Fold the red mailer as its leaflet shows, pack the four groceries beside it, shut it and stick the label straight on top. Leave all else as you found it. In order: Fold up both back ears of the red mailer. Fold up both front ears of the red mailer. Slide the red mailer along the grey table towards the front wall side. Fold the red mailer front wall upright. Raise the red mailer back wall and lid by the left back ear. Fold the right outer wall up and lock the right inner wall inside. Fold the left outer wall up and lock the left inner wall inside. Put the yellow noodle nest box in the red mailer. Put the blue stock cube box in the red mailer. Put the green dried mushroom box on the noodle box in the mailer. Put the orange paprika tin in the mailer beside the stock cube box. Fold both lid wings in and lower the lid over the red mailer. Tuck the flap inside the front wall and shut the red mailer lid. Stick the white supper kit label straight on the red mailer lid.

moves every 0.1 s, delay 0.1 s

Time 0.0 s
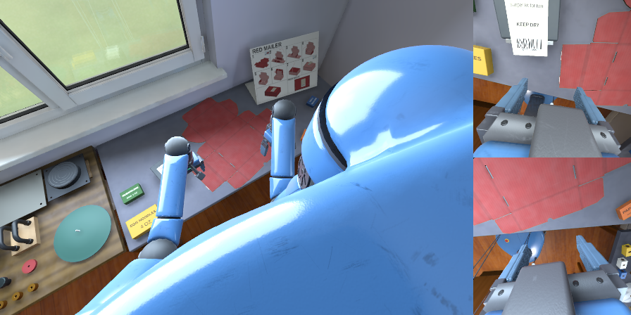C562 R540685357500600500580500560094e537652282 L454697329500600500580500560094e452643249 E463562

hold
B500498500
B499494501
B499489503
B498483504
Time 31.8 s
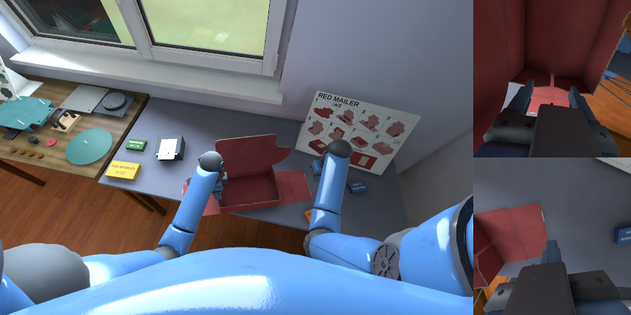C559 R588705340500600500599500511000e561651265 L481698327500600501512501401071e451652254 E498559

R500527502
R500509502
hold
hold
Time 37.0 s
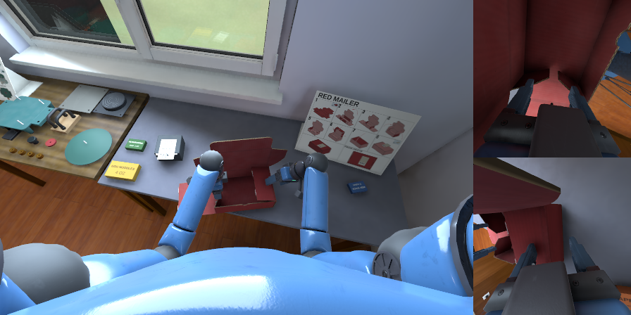C559 R539698334459590512590539519067e554653249 L481699328500600500513500401072e451652255 E498559

R489505500504502491500
R495504501501501496500 L498510498
hold
hold
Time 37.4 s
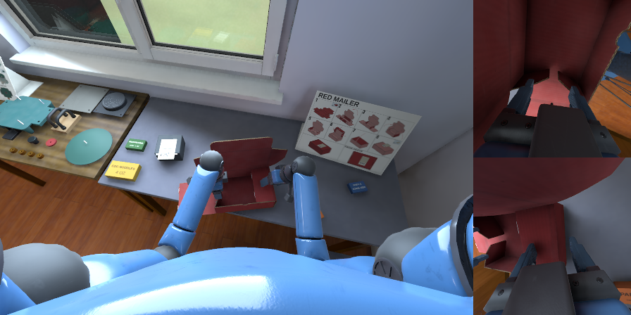C559 R536699334467593516594530519067e554653245 L481699328500600501512501401072e451652254 E498559

R495508503503503493500
R491513503506506486493
R492517504508507484500
R497518506509505485483
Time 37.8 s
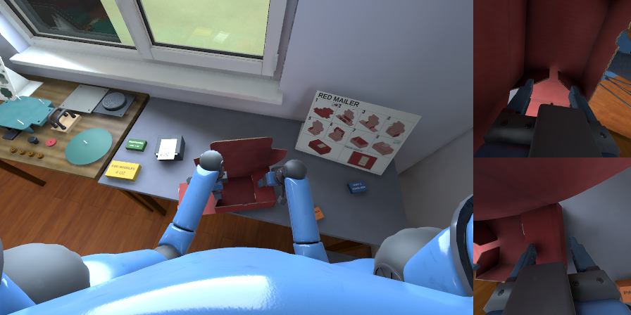C559 R534701334480595523597517515068e554653243 L481699328500600500512500401072e451652255 E498559

R499523507509504488500
R501527507508503492477
R505520506507502495500 L498510498498500500500
R507512505506501496460
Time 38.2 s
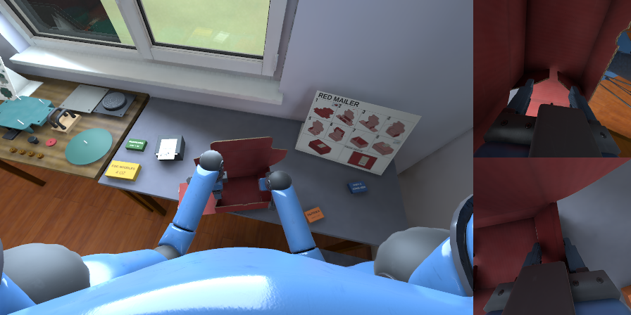C559 R535710337497593537599499510045e556653238 L481699328500600500512500401072e451652255 E498559

R510507506505502496460
R508506505504502498490
R502506504503501499491
R501506504502501498493
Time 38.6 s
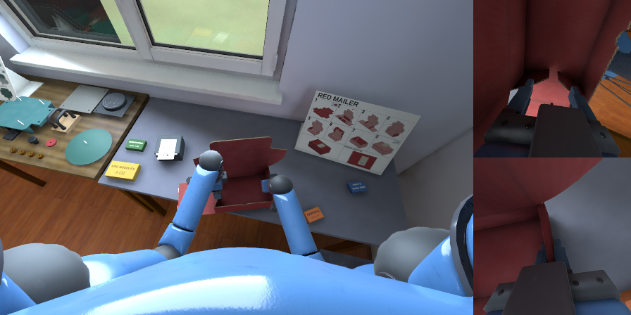C559 R538711338499591541599497510014e556652237 L480699328500600500512500401072e451652255 E498559

R501506504502502497492
R501502502501501498478
R500501501501501499500
hold
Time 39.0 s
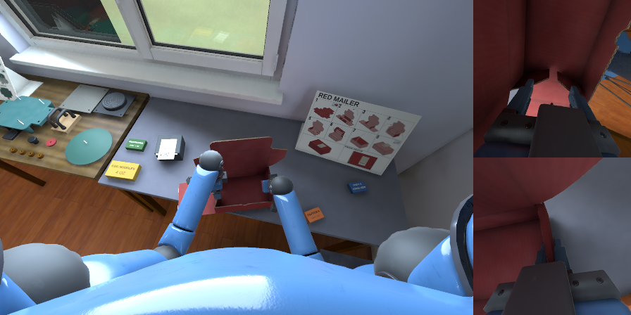C559 R538712338498591542599497510013e556652236 L481699328500600500512500401072e451652254 E498559

hold
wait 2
R501503502501502496508
R501506502
R502509502
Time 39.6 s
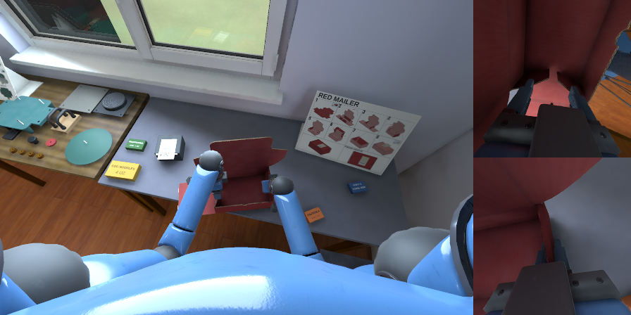C559 R538712338497591542599498510013e557652236 L481699328500600500512500401072e451652254 E498559

R502512502
R501514502
R501515501500501499508
R501516501
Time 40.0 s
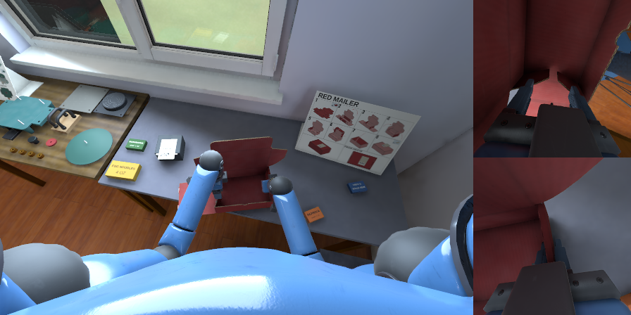C559 R539712339500590543599496509014e557652237 L481699328501600501512500401072e452652255 E498559

R501515501500502498508
R501515501
R500514501
hold
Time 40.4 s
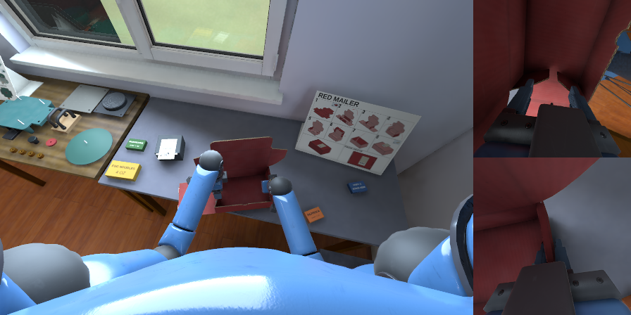C559 R539713339500590543600496509015e557652237 L481699328501600500512500401072e451652255 E498559

hold
R501507501500501498490
R501501501
R500500501
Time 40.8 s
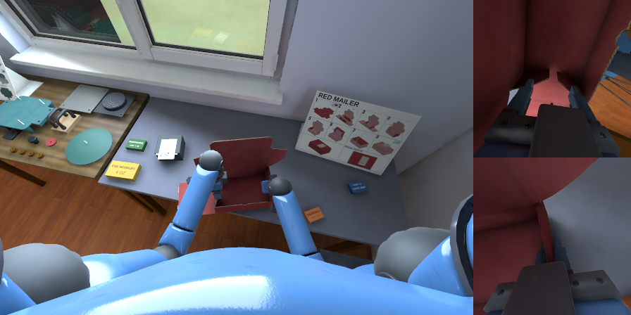C559 R539713338500590543600496509014e557652236 L481699328500600500512500401072e451652254 E498559

hold
hold
hold
hold
hold
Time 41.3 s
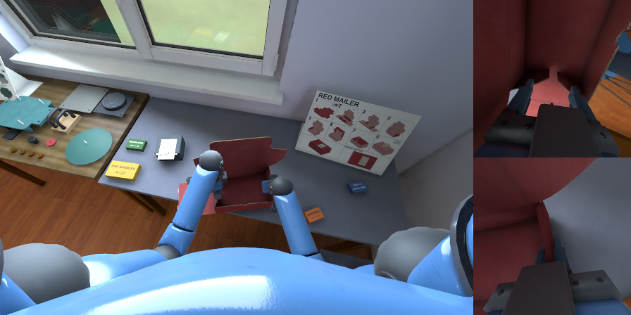C559 R538712338498590543600498509013e557652236 L481699328500600500512500401072e451652254 E498559

R502501501
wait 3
R502503501500502496509
R502506501
R502508501
R502510501
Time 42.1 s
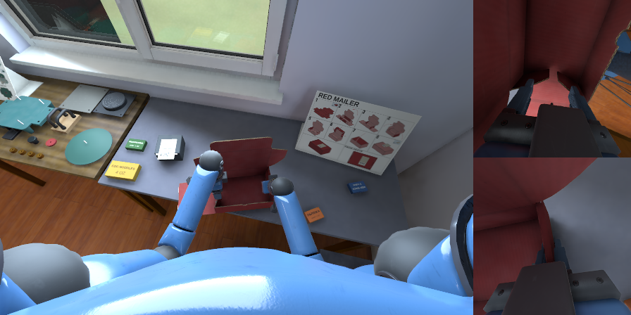C559 R539713338499590543600497509014e557652236 L481699328500600500512500401072e451652255 E498559

R501513501500501498509
R501516501
R501518501
R501519501500501499509
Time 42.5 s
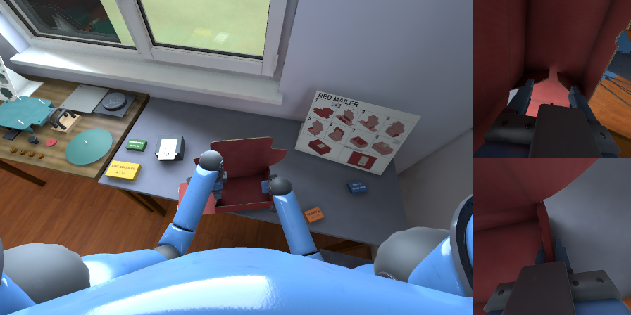C559 R539713339500590543599496509015e557652237 L481699329501600501512500401072e452652256 E498559

R501519501
R501518502
R501518502
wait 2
R500519502
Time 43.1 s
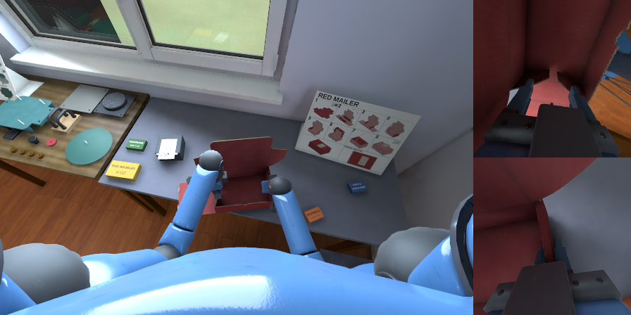C559 R539714339500591541599496509015e557653238 L481699329501600501512500401072e452652256 E498559

R500520502
R501521502
R501522502
hold
hold
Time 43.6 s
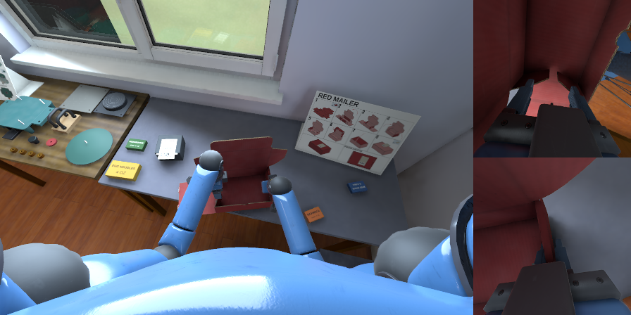C559 R539714339500591541599496509016e557653238 L481699329501600501512501401072e452652256 E498559

hold
L498504498501498501500
L496497498504497501500
L496491499506497501500
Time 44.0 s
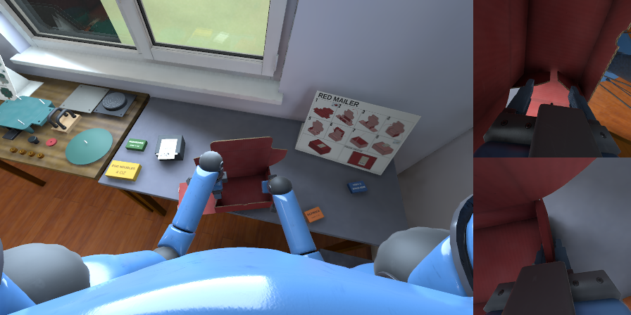C559 R539714338500591541599496509015e557652238 L480698327500600504515504401072e451652253 E498559

L497487502507496501500
L498492503
L500499504501499501500
hold
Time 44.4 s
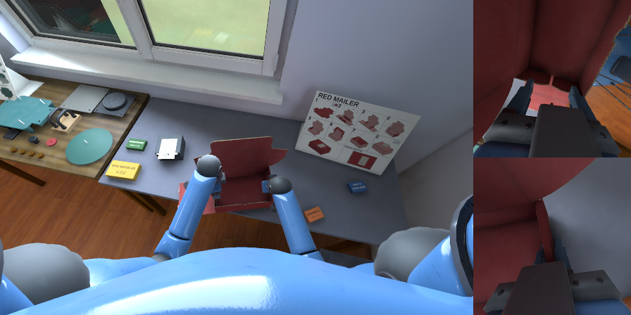C559 R539714339500591541599496509015e557653239 L479694327499599511518511402072e450653250 E498559

L500502503
hold
R501502503500500500509 L501501503
hold
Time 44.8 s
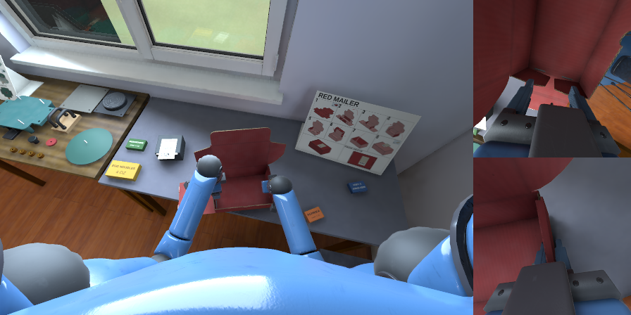C559 R539714338499592538600497509016e557653238 L479694327498599511518511402072e450653249 E498559

R500502505502500499500
hold
hold
hold
